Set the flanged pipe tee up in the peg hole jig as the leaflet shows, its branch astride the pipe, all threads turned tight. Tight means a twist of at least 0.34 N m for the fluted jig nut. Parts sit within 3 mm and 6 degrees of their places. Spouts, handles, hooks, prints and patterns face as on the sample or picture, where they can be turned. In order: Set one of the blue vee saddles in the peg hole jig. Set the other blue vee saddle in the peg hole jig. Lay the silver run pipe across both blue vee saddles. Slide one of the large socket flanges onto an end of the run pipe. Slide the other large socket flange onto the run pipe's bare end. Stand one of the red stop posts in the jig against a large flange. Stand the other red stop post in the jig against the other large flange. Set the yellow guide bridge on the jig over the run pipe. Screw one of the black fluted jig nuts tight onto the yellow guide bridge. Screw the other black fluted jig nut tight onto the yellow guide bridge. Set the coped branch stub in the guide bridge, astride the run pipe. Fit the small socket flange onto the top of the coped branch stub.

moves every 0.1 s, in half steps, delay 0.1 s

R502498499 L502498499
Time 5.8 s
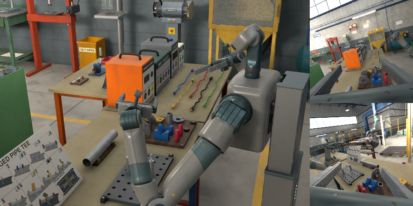C523 R564666752417516446454537581128e659726765 L485655636509507599599510490128e502727541

R502494499 L502494499
R502486499e500486500 L502486499e500488500
R500472498e500472500 L500472498e502474500
R500456498e498458500 L500458498e502458500
R502444499e499448504 L503444497e498448501
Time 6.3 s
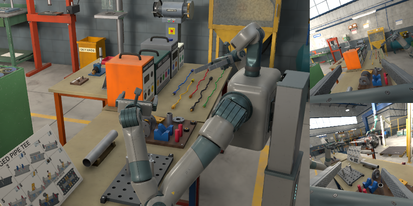C523 R564662752417516446454537581128e659724765 L485652636509507599599510490128e502725541

R502436499e498440508 L503436497e492440500
R502438499e500440508 L502436499e492440500
R500442498e499446504 L502442499e496444501
R501446496e500448500 L500446498e500450502
R503448497e498448500 L500448498e501450502
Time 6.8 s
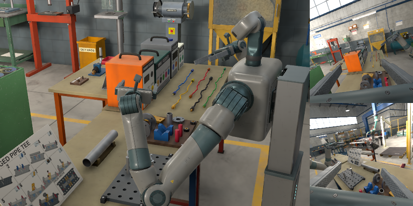C523 R564648752417516446454537581128e659709766 L485638636509507599599510490128e501710541

R502448499e500450500 L500448498e502450500
R502448499e498450500 L502448499e500450500
R502448499e500450500 L502448499e502450500
R502448499e500448500 L502448499e501450502
R502446499e500448502 L503446497e500448502
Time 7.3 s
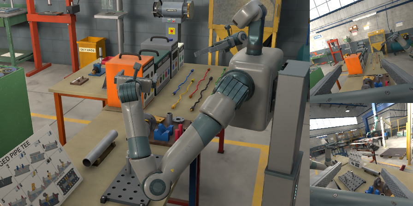C523 R564637752417516446454537581128e659698766 L485627636509507599599510490128e501699541

R500448498e498450500 L503448497e500450502
R500448498e498450500 L503448497e500450500
R501452496e499452496 L502454499e504454501
R503462497e500460492 L502462499e510462502
R503476497e500476492 L502476499e508478502
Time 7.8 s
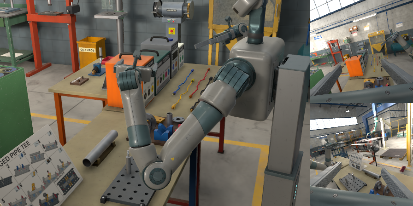C523 R564626752417516446454537581128e659687766 L485616636509507599599510490128e502688541

R502490499
L500498498
L500498498
hold
hold
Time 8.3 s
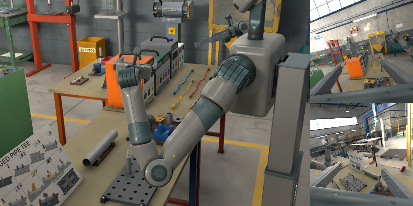C523 R564626752417516446454537581128e659686765 L485615636509507599599510490128e503687541

hold
B499504503
B495515510
B490530518
B485544526
B482552531
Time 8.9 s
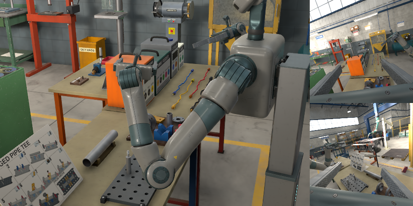C523 R560626747419515443452538579128e654686760 L485615629506508599599510493128e504687532

B480555534
B481552532
B484544528
B489532520
B494517512
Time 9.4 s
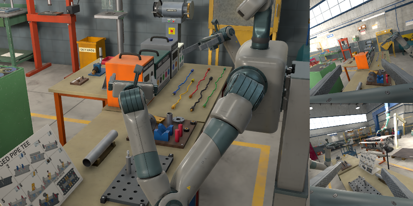C523 R543625705426516434443537573128e634686732 L482615578494507600599510505128e514687487

hold
hold
hold
hold
hold
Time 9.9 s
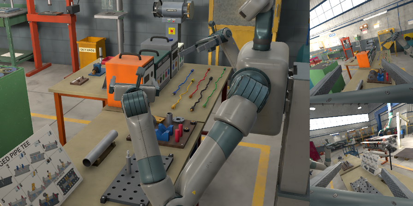C523 R541626705427515433442537572128e633686731 L483615577493507599599510507128e515687485

hold
hold
hold
hold
hold
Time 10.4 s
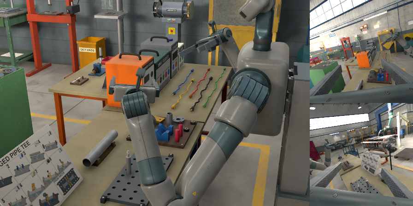C523 R541625703427516433442537572128e633686731 L483615575493507599599510507128e515687485

hold
hold
R500506502503502497500 L501510488498498500500
R496518507504506493500 L499526479497496497500
R492534515508512485500 L497548462495492497500
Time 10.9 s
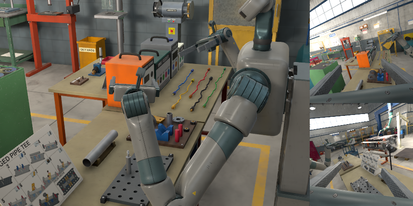C523 R541626704427517434442537573128e634686731 L482616575492508599599509507128e517688484

R491546521511516480500 L495566450491488496500
R487558528516520475500 L493584435489484493500
R484566531519524472500 L491596426487482493500
R484572535519526470500 L490604420485482492500
R483574537520526468500 L490606420485482492500e596536484
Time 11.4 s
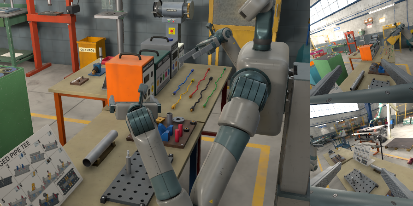C523 R538638710423536447460538584128e640681733 L481633562482515597598506517128e536696478

R485574538518526467500 L490608420484482490500e593532489
R485574540518526467500 L488608419484480490500
R485574540520526468500 L488606419484480490500
R487572538520526468500 L491606418485482492500
R489572538520526468500 L491608418485482492500
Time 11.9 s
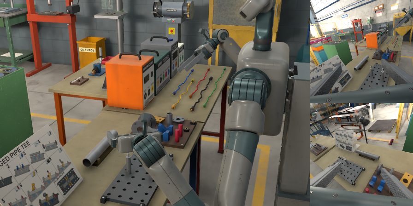C523 R534653717426558466484533593128e644674737 L478655546471526592596502530128e553701477

R489572538519526470500 L491606418485482492500
R489572538520526468500 L491598424485482492500
R489570538520526468500 L493586433487484493500
R489568538520526468500 L493566449489488493500
R491568537519524470500 L496546464493492496500
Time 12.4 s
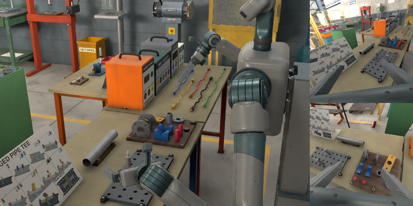C523 R531671727441580493512517598128e643657747 L476679528460537584590500543128e571705477

R492560533517522473500 L497526479495494497500
R495552530514520477500 L500510490
R498540524510516482500
R500528516509512486500e466476515
R500514508e478492507
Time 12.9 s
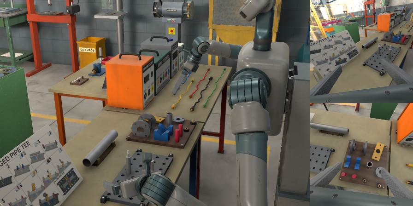C523 R529684734457590510529503596128e635643754 L475684524458541581589500546128e573704477

R501504502e487496503
Re496502499
R502498499500500500500
R502498499
hold
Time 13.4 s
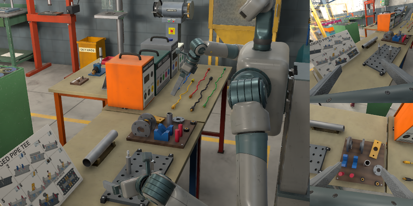C523 R529685735460591513531500595128e633643754 L475684524458541581589500546128e573704477

hold
R503498497 L502498499
hold
R505496497
hold
hold
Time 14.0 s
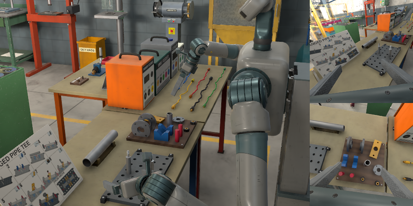C523 R529685735460591513531500595128e634643754 L476684524458541581589500546128e573704477

hold
R497506495
R490518489
R479538477499502498500
R469556466499502496500
R459572455497500493500
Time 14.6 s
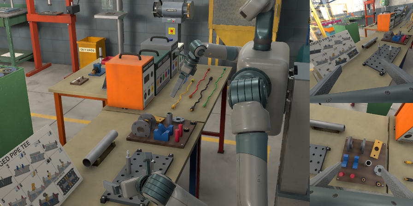C523 R527688733460591513531500595128e631647753 L476683524458541581589500546128e573704477

R452584450497500493460
R449590447497500493460
R449592445499502496460
R449592447499502496460
R452594450499500496460
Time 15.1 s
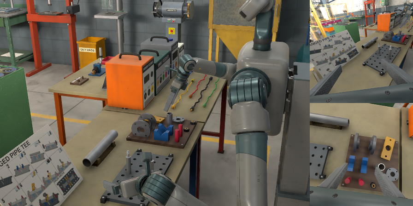C523 R515709721465593511532500595073e613672744 L475684524458541581589500546128e573704477

R461592458499500496500 L502498499
R472584469499500498500 L502498499
R486564482
R496544493
R500522498500500500500
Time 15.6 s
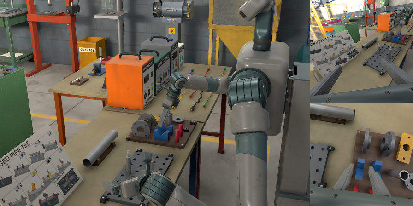C523 R508727714468594511532500595048e607682737 L475684524458541581589500546128e573704477

hold
hold
hold
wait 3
R502496500
hold
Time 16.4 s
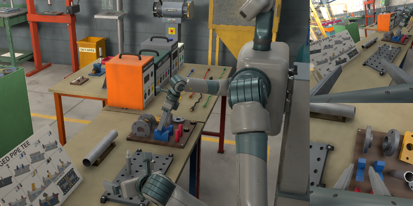C523 R508729714468594511532500595048e607683736 L475683524458541581589500546128e573704477

hold
R502508500
R502520500
R502540500
R502552500
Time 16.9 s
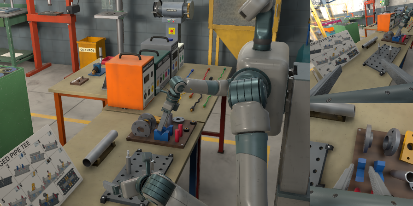C523 R508732714468594511532500595048e608684736 L475684524458541581589500546128e573704477

R502558500
R502556499
R502546499
R502534499
R504518501
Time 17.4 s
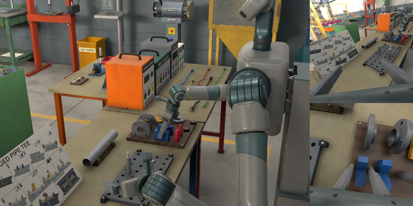C523 R508743714468594510532500595048e610687733 L475684524458541581589500546128e573704477

R502506500
hold
hold
R502498500500500500460
R502498500500500500460
R502498500500500500460
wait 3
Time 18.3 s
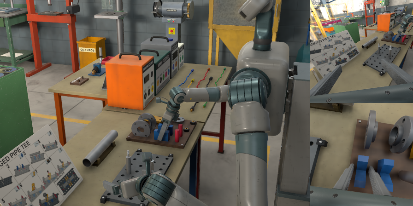C523 R508745714468594511532500595048e610687732 L475684524458541581589500546128e573704477

R502498500500500500473
hold
hold
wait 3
R500484500
R500466500
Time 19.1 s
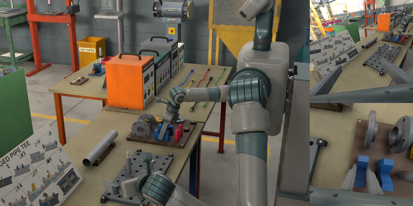C523 R508745714469594511532500595028e610687732 L475684524458541581589500546128e573704477

R500432498
R500402492501500502500
R492390463
R480398429
R469422396e405514476
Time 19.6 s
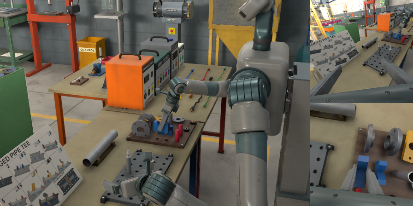C523 R507729711468594511532500595028e607684735 L476683524458541581589500546128e573704477

R463444378e390502478
R461460370e380484484
R461466368e374470485
R461468368e371462482
R461468368e367456473
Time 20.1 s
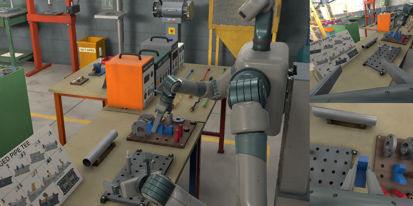C523 R499720684468594512532499595028e583683731 L475684524458541581589500546128e573704477

R461468370e365450464
R463470370e365444456
R463470370e364436448
R463470370e366428440
R463468370e369418430
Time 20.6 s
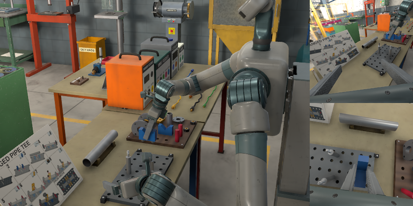C523 R490714655468594511532499595028e553673722 L475684524458541581589500546128e573704477

R462468372e374410423
R464472372e388424410
R464478372e402436401
R466498373e420458393
R466520381e441484394
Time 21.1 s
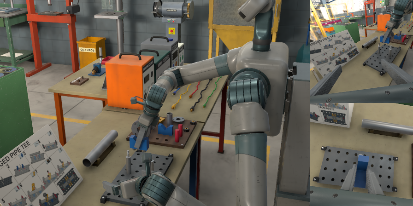C523 R480710624468594511532499595028e523654698 L475684524458541581589500546128e573704477

R474560408e470522411
R484592437e495550435
R495610470e515562464
R500608490e523560481
R504584501e520546492
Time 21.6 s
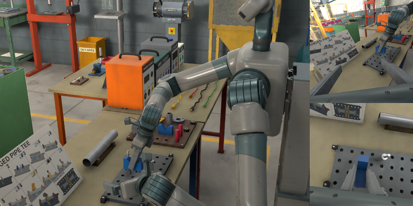C523 R476727610468594511532499595028e520660684 L475684524458541581589500546128e573704477

R505558503e515532495
R506526501e508516500
R504508501e504506501
hold
hold
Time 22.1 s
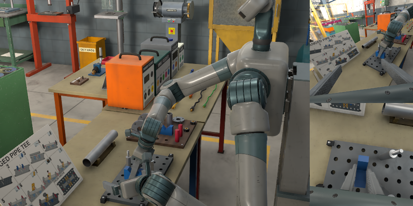C523 R476738610468594511532500595028e523667683 L475684524458541581589500546128e573704477

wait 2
R504494501
R504498501
R504502501
R504504501
R504506501
R504506501
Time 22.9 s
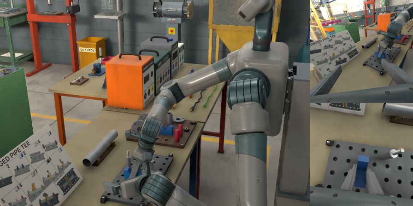C523 R476740610468594511532500595028e524667683 L475684524458541581589500546128e573704477

R504508501
R504506501
R504506501
R504506501
R502508500
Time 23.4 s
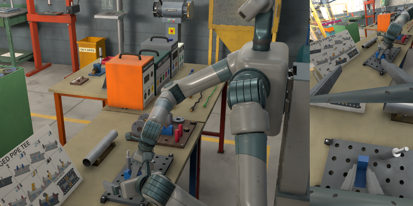C523 R476743610468594511532500595028e524669683 L475684524458541581589500546128e573704477

R502506500
R504504501
R504500501
hold
hold
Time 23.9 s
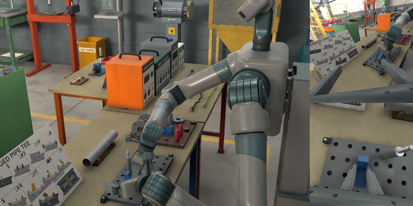C523 R476745610468594511532500595028e525670683 L475684524458541581589500546128e573704477

R502500500500500502516
hold
R503502503500500500500
hold
R501492502
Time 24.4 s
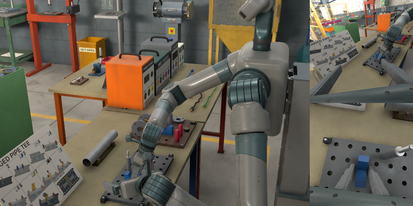C523 R476745610468594510532500595044e525670683 L475684524458541581589500546128e573704477

R502480500
R502454500
R501424502
R508408520
R519412552
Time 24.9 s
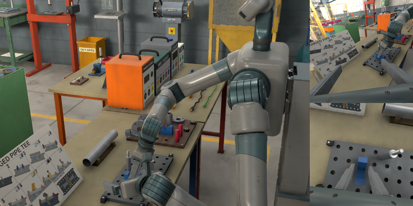C523 R476734610468594510532500595044e523665685 L475684524458541581589500546128e573704477

R530434589e516458588
R537460613e535466607
R543482625e551476615
R544494627e564482614
R542498627e570482611
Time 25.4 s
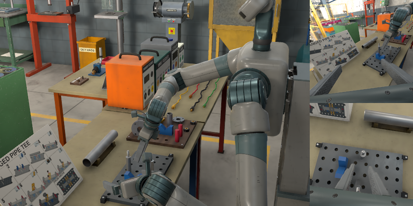C523 R483725634468594510532501595044e531659708 L475684524458541581589500546128e573704477

R542500627e578480607
R542500627e584478604
R544498627e590474599
R544500627500502498504e595472594
R544500627e600468589
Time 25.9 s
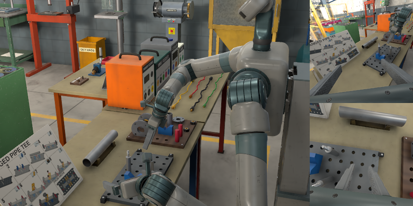C523 R491726659468594510532500595044e546655727 L475684524458541581589500546128e573704477

R542500627e602464581
R542498627
R542498627
R542498627
R544500627e611460553
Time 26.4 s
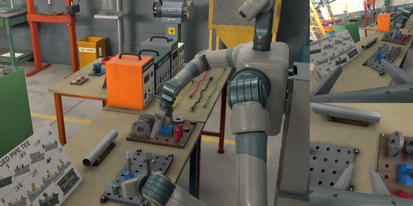C523 R501726690469594511532500595048e574646748 L475684524458541581589500546128e573704477

R542500627e608456546
R542498627e608456540
R542498627e602460530
R541500623e593462524
R539504614
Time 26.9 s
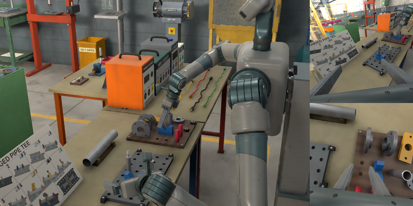C523 R510726718469594511532500595048e598636757 L476683524458541581589500546128e573704477

R531510587
R520520554
R509520523500500500500
R503514507
hold
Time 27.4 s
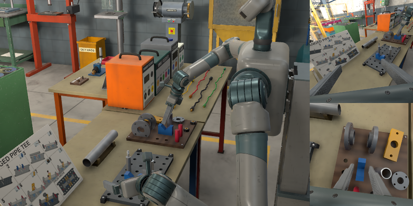C523 R514730731469594510532500595048e606634758 L475683524458541581589500546128e573705476

hold
R502498499
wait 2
R502508499
R500518498500500498500
R500536498
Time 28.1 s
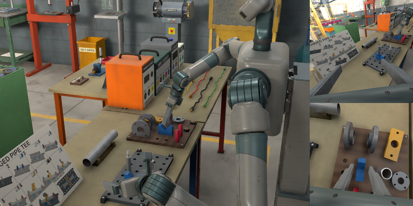C523 R514731731469594510532500595048e606635758 L476683524458541581589500546128e573705476

R500550498
R503558497
R502554499
R502544499
R502532499
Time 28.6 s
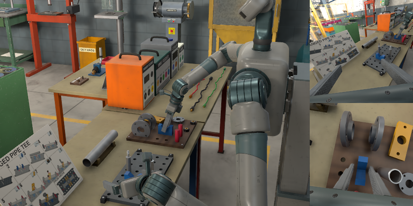C523 R514743730470595511532500595048e602641756 L475683524458541581589500546128e573705476

R502518499
hold
hold
hold
R502498500500498500460
R502498500500498500460
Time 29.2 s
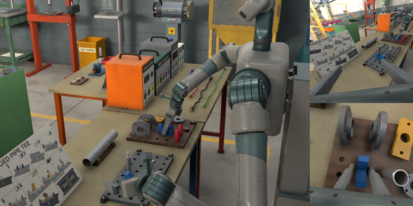C523 R514745730470595511532500595048e602642756 L476683524458541581589500546128e573705476

R502498500500500500461
hold
hold
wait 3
R500484498
R499470496e499482504
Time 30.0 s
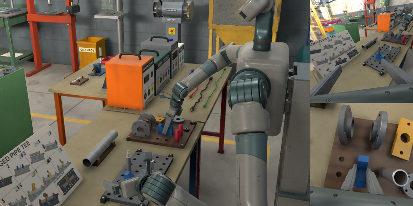C523 R514745730470595510532500595028e602642756 L476683524458541581589500546128e573705476

R494444480
R487426458
R478438419
R468460392
R462478372e411532477
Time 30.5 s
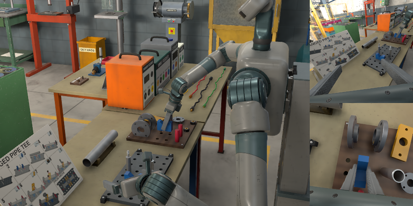C523 R511735722470595510532500595028e597640756 L476683524458541581589500546128e573704477

R459486367e401538468
R461490368e396540461
R464494366e394542454
R464494366e392544446
R461494368e391544438
